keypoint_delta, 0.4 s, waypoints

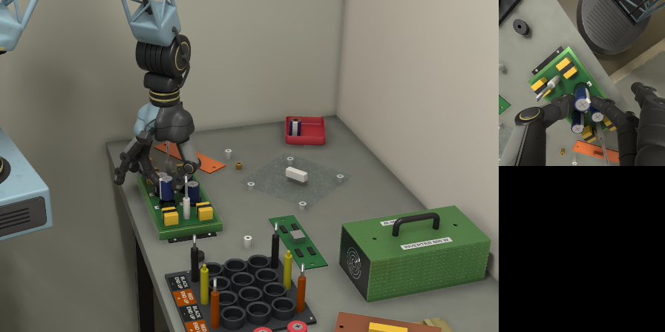R -155 836 1502, 0 100 0, -92 0 39, 22, tips 0 -23 175, 30 95 176, 0 23 177, -30 95 176. Base. Camera 922, 1 47 88, 100 -2 0

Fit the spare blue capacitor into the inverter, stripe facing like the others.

R502510498485500507512499496t500529486i500500500m500454473r500500499 B500500500
